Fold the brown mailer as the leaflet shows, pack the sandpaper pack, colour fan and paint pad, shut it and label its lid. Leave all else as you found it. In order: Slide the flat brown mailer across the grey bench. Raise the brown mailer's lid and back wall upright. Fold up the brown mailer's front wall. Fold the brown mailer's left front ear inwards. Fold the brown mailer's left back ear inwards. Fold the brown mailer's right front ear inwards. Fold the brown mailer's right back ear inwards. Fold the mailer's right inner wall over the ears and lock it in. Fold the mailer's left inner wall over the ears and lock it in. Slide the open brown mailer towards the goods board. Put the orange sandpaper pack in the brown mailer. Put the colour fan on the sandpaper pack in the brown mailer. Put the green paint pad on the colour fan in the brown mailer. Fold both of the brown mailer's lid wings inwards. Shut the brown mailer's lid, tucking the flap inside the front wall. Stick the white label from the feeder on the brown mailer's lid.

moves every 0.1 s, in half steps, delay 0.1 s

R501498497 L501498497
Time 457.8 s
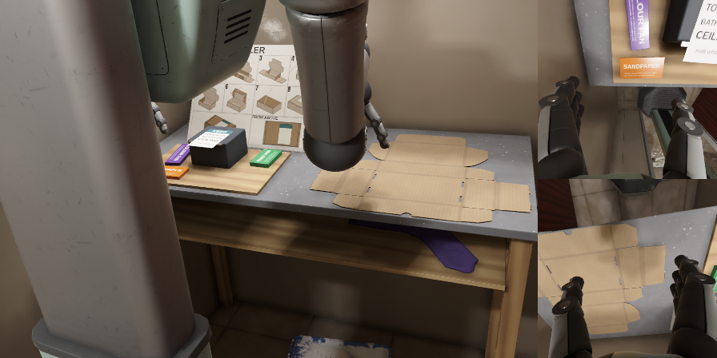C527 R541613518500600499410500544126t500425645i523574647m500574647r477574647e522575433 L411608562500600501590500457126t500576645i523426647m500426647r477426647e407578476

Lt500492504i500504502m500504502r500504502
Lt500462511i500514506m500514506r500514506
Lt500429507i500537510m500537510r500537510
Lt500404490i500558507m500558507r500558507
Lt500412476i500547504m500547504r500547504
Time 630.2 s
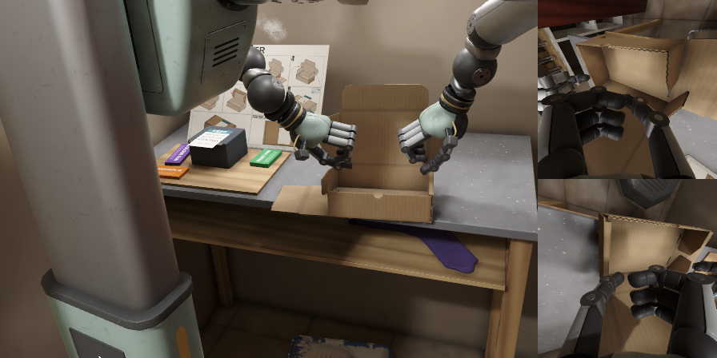C527 R573621498468592522406466506006t500488650i523511609m500512609r477511608e596520416 L533619505568574504432560542000t500500645i523489608m500489609r477489608e440527556

R457510508491520496500 L432520555514498502500e411530519
R456520507491516496500 L458536564510498502500e418546506
R462522506493512495500 L484536557e443542498
R470518502494508496500 L500532545503498501500e473528496
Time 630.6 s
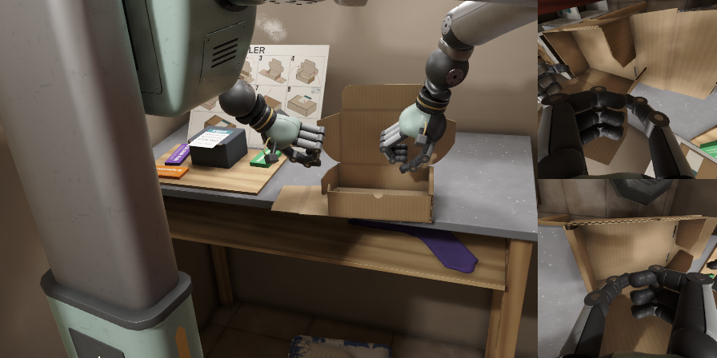C527 R564624500474595520407470522000t500499645i523511609m500512609r477511608e595522420 L519623517567574513431554548000t500500645i523489608m500489609r477489608e423532560

R484510499496506497500 L508518525e496510497
L504506507501500502500e502502499
hold
R497498499 L497498499
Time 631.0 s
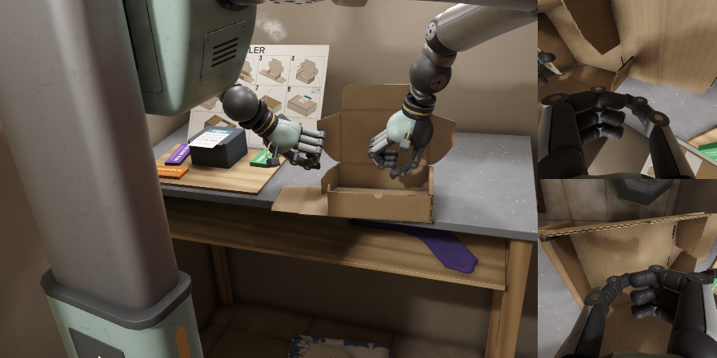C527 R561627500477596518408473527000t500499645i523511609m500512609r477511608e595523423 L520628523566574514430553548000t500500645i523489608m500489609r477489608e420536559

hold
R496498502 L496498502
R496498505 L495498503 B499499500
R494498505 L494500505 B498497499
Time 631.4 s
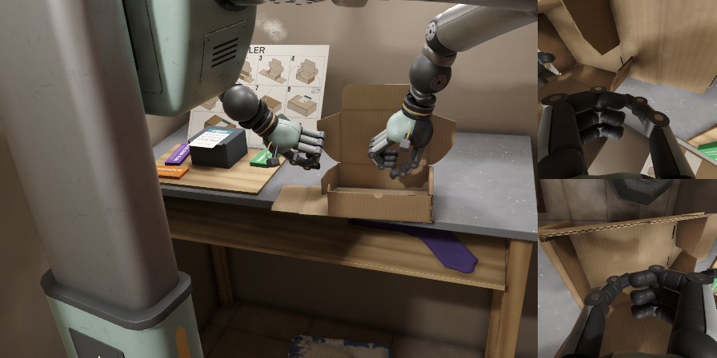C527 R560627500477596518408473527000t500499645i523511609m500512609r477511608e595524423 L520627523566574514430553548000t500500645i523489608m500489609r477489608e420536559

R491498509 L493498508 B498495499
R490498512500498500500 L489498510 B497494498
R489498514 L488498513 B496493498
R487498518 L486500516500498500500 B496492498
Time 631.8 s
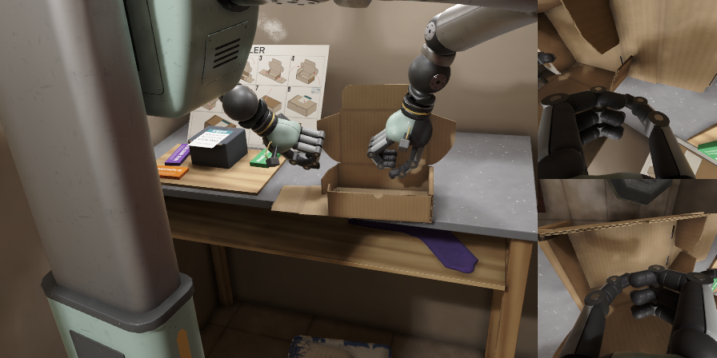C527 R560627500477596518408473527000t500499645i523511609m500512609r477511608e596524424 L520627523566574514430553548000t500500645i523489608m500489609r477489608e419535558

R484498522 L483498520 B496491498
R482498523 L482498521 B495490497
R483498524500498500500 L481498524 B494490497
R482498525 L479500525499498498500e479490504 B493489497
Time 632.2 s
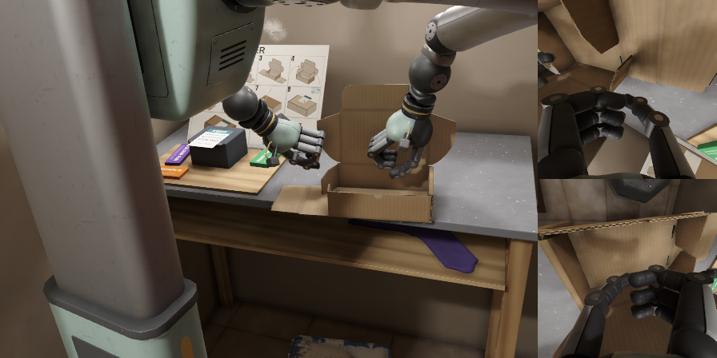C527 R560626501477596518408473527000t500499645i523511609m500512609r477511608e597525424 L520627524566574514430553548000t500500645i523489608m500489609r477489608e418534555

R478498527 L477498526 B493487496
R479498529500498500500 L477498526500498500500 B493486496
R480500531 L479498529 B493486496
R478498535 L479500532 B492486496
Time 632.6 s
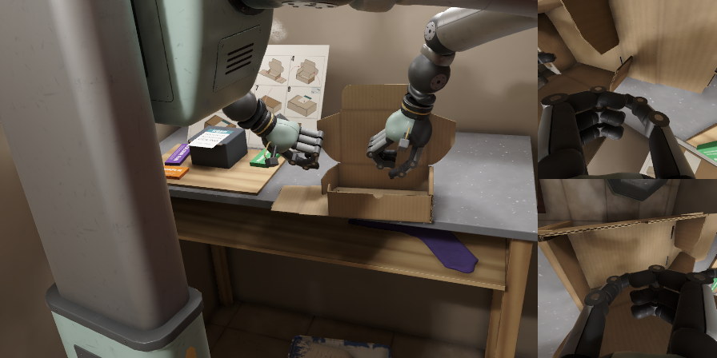C527 R560626500477596518408473527000t500499645i523511609m500512609r477511608e598526424 L520627523566574514430553548000t500500645i523489608m500489609r477489608e417531551

R477498533502498499500 L476498531500498500500 B492486496
R477498533 L473498530 B493486496
R477498533e485500543 L473498531500498500500e479486503 B493486496
R477498533500498500500 L476500531 B492485496
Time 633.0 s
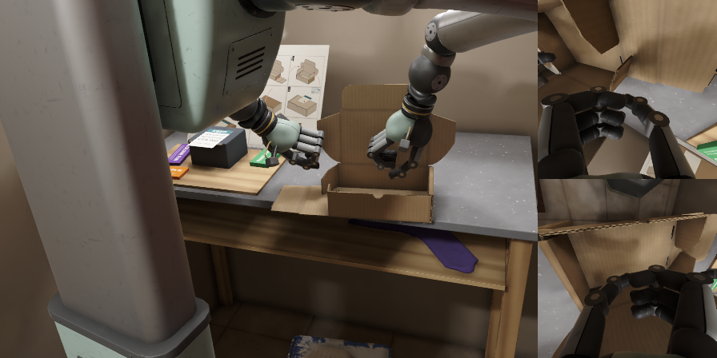C527 R560627501477596518408473527000t500499645i523511609m500512609r477511608e600528424 L520627524566574514430553548000t500500645i523489608m500489609r477489608e416530546

R479498532 L476500532500498500500 B492485496
R478498531 L477498529 B492486496
R478498531 L477496529 B493487496
R477498529500498500500 L478498526500498500500 B493487496
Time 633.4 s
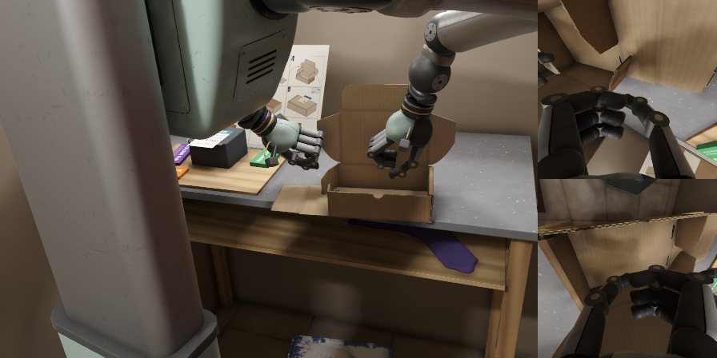C527 R560627501477596518408472527000t500499645i523511609m500512609r477511608e600528424 L520628524566574514430553548000t500500645i523489608m500489609r477489608e415527540

R479498528 L478500526 B493487497
R483498526 L482500524e487490501 B494488497
R485498522 L483498522e491490501 B495490497
R487498521500498500500 L485498518500498500500 B495491497
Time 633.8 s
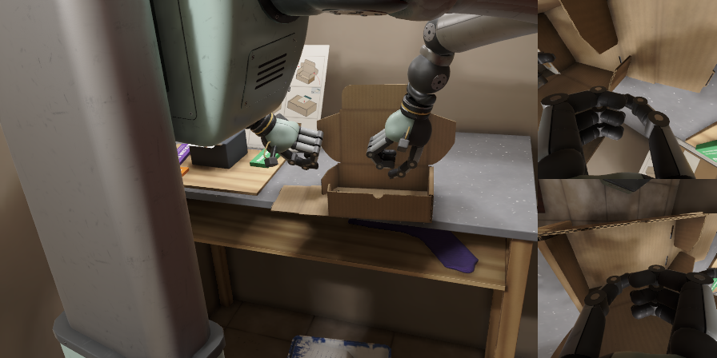C527 R560627501477596518408472527000t500499645i523511609m500512609r477511608e600529423 L520628524566574514430553548000t500500645i523489608m500489609r477489608e415525535

R486498520 L485498518 B495491498
R487498517 L486498515 B496492498
R490498511 L491498512 B497494498
R493498509 L492498510 B497495498
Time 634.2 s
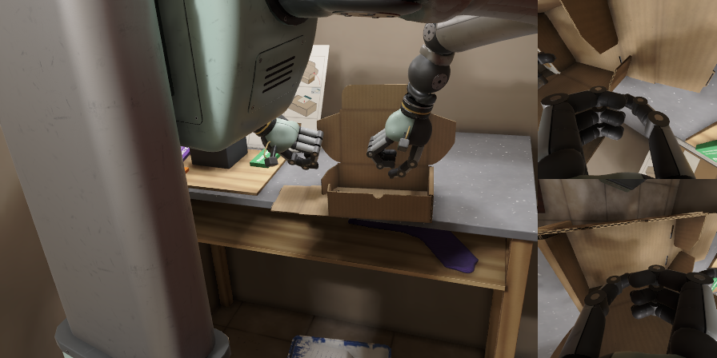C527 R560627501476596518408472527000t500499645i523511609m500512609r477511608e599529423 L520628524566574514430553548000t500500645i523489608m500489609r477489608e415524531

R493498509 L492498507 B498496499
R495498503 L495498503 B499497500
R498498501
hold
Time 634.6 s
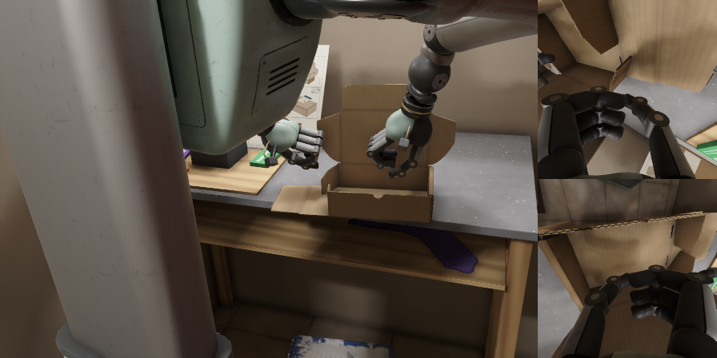C527 R560626501477596518408472527000t500499645i523511609m500512609r477511608e599529423 L520627524566574513430553548000t500500645i523489608m500489609r477489608e415524530

hold
hold
hold
R503520501500498500500 L504504495
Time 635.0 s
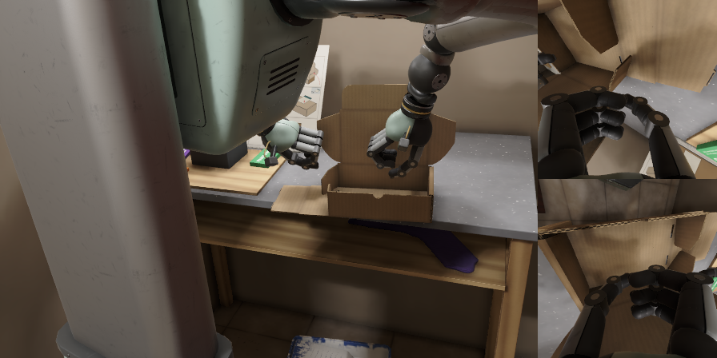C527 R560626501477596518408472527000t500499645i523511609m500512609r477511608e599529423 L520628524566574513430553548000t500500645i523489608m500489609r477489608e415524530

R505544504 L505512492500498500500e505520497
R507560508502496499500 L507518491e504526495
R510562508502496499500 L508518493502498499500e506528494
R505550504 L508514493502498499500
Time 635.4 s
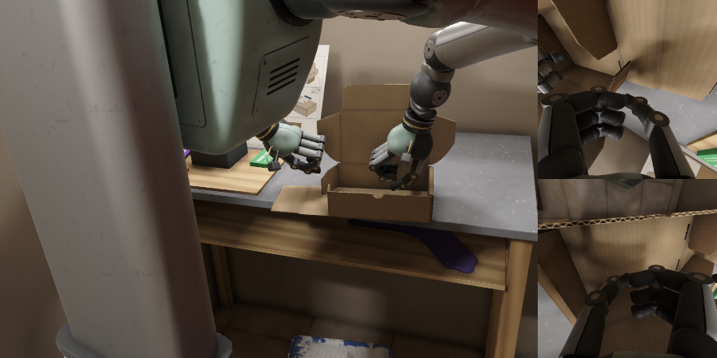C527 R561637502476596517407472525000t500499645i523511609m500512609r477511608e596533425 L521630523566574514430553547000t500500645i523489608m500489609r477489608e416527529

R501538497 L507514491
R499530498 L507512491502498499500
R500528496 L505512492
R497524495t500497502
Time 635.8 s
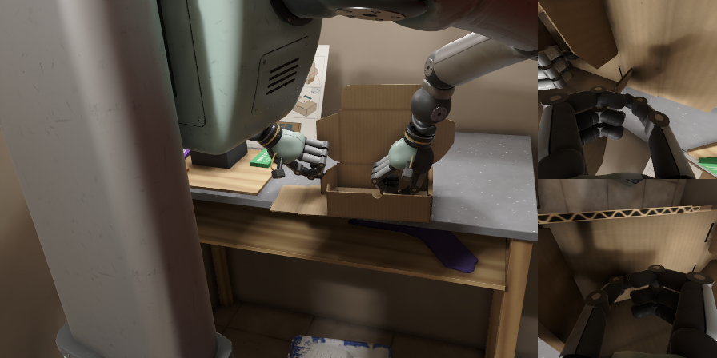C527 R562644503476595518407472525000t500505641i523511609m500512609r477511608e593538427 L523634521566574516429553547000t500500645i523489608m500489609r477489608e418531528

Rt500493505
Rt500490507
R492516495t500489508
Rt500487509
Rt500486509
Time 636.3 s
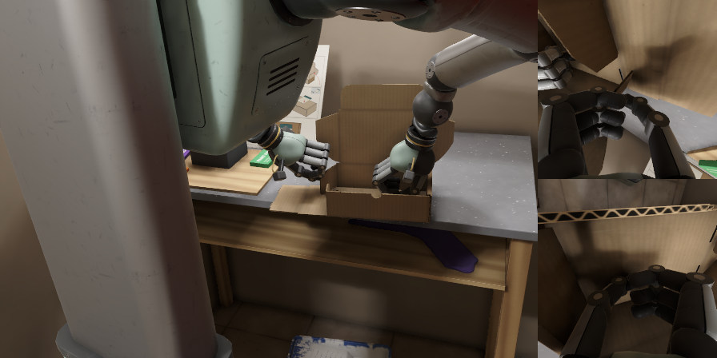C527 R563645503476595518407472525000t500509639i523511609m500512609r477511608e593538427 L523634521566573516429553547000t500500645i523489608m500489609r477489608e418532528

Rt500485510 L502500499
Rt500484510 L503500501
Rt500482510
Rt500483510
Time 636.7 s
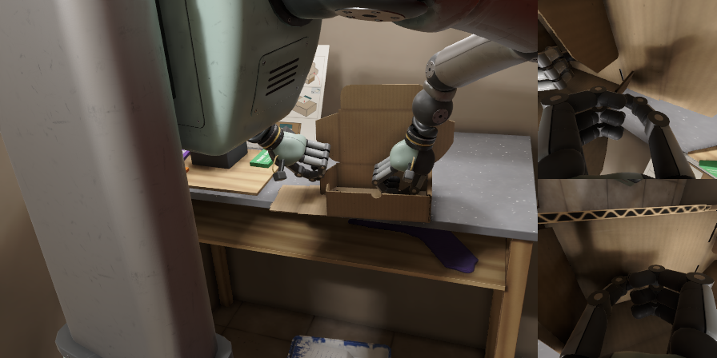C527 R563644503476595518407472525000t500508640i523511609m500512609r477511608e593538427 L523634521566573516429553547000t500500645i523489608m500489609r477489608e419532528

Rt500482510
Rt500481510
Rt500479511 L507498491497500502500
Rt500478511 L517498474491500505500
Rt500477511 L531496465488500507500
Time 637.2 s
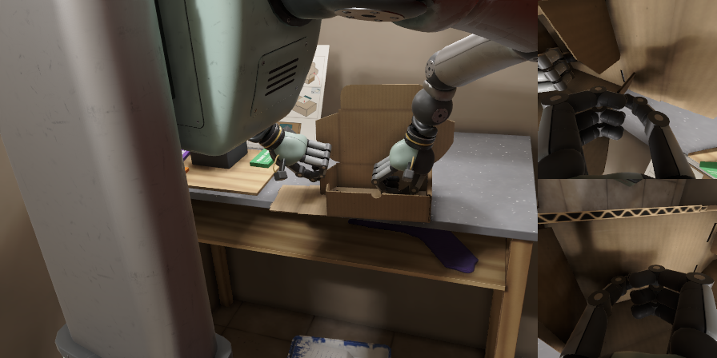C527 R563644503476595518407472525000t500507641i523511609m500512609r477511608e593538427 L524634520565574515429553546000t500500645i523489608m500489609r477489608e419532528

Rt500476511 L543494467485500506500
Rt500475511 L553496475e553500503
Rt500474511 L556500488504500500500e556508499
Rt500473511 L552504501514500496500e551514495
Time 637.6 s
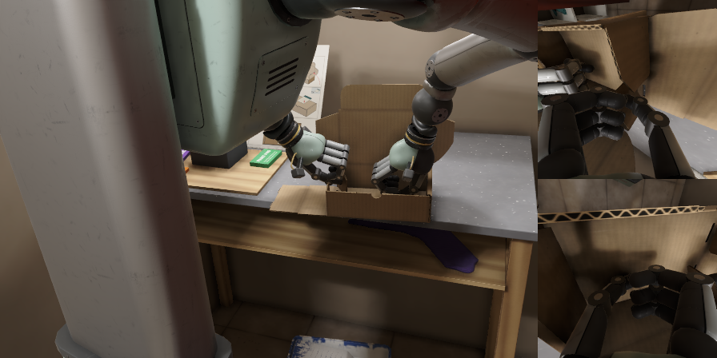C527 R562644503476595518407471524000t500506642i523511609m500512609r477511608e593538427 L533634513563577509427554542000t500500645i523489608m500489609r477489608e428532529

Rt500472512 L548506513516500495500t500500499
Rt500471512 L537508520514500496500
Rt500470512 L527508521511500496500
Rt500469511 L516506519508500498500
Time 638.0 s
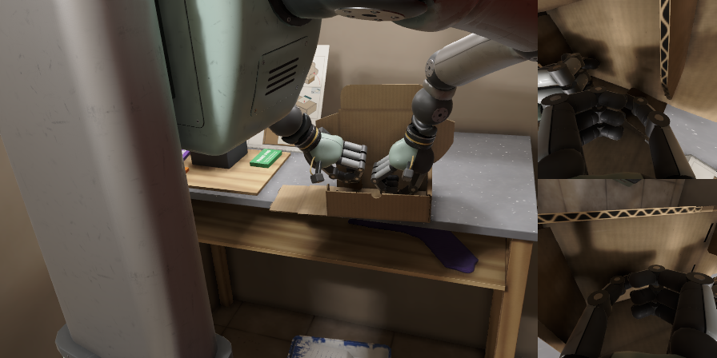C527 R562644503475595518407471524000t500505643i523511609m500512609r477511608e593538427 L543635516565574517429551548000t500500645i523489608m500489609r477489608e437535528

R499526494498500497500t500469511 L508502509
Rt500468511 L490494499496498500500
Rt500468511 L461488481486498504500t500501501
Rt500467511 L434490479484500505500t500501501e446474511
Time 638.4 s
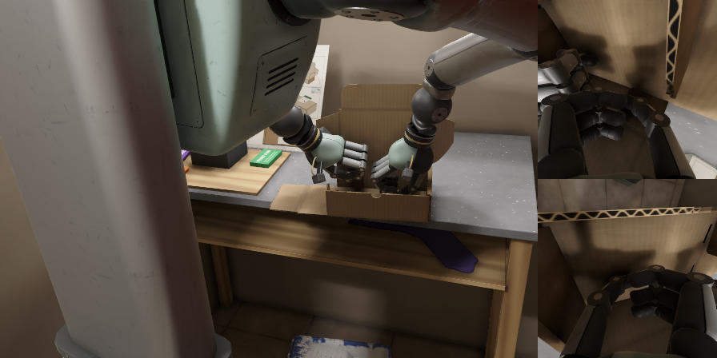C527 R562643504475595518407471524000t500504643i523511609m500512609r477511608e593538427 L542635516565574517428552547000t500499644i523489608m500489609r477489608e438536528

L422494498489500502500t500501501
Rt500466511 L427498514t500500501
Rt500466511 L441502522500500500500
Rt500465511 L465504519
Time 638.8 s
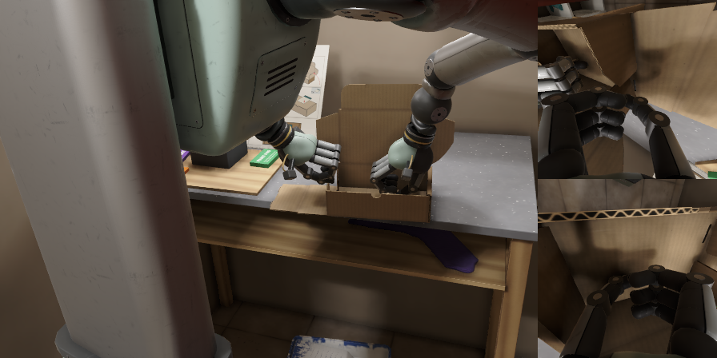C527 R562643504475595518407471524000t500503643i523511609m500512609r477511608e593538427 L526634517564576512428554544000t500500645i523489608m500489609r477489608e424532529

hold
R502528492 L499502503
L502500499
hold
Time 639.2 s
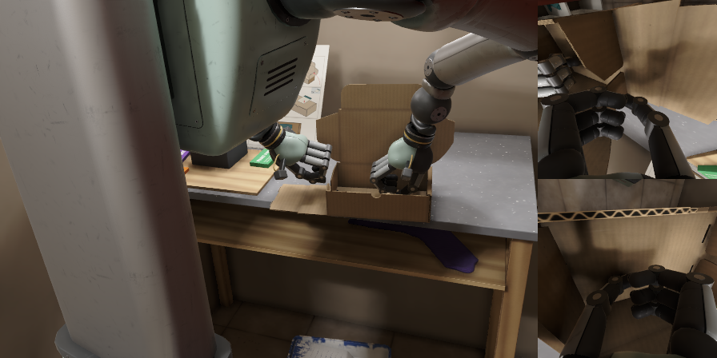C527 R562643504475595518407471524000t500503643i523511609m500512609r477511608e593538427 L523634518564576513428553544000t500500645i523489608m500489609r477489608e420531529

hold
hold
L505500501
Rt500467510
hold
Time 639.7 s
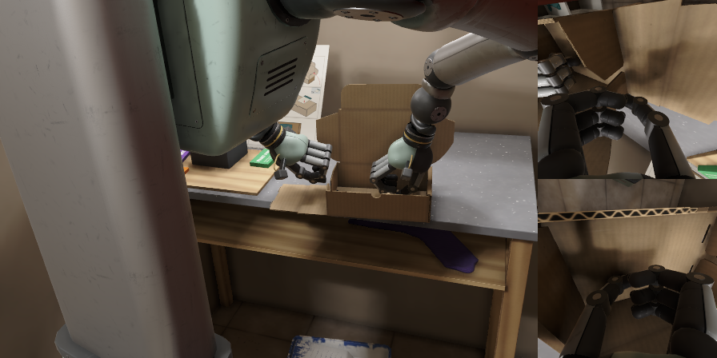C527 R562643504475595518407471524000t500502643i523511609m500512609r477511608e593538427 L524634518564576513428553544000t500500645i523489608m500489609r477489608e420531529

hold
L481492484494488501500
L462484467488476503500e470494497
L454482458485468502500e467496496
